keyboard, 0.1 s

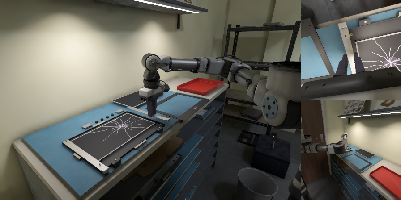R 1 321 673, 0 100 0, -61 0 -79, 19. Base. Camera 376, -1 36 93, 100 2 0

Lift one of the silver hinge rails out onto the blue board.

> d9 f5 w9 x6
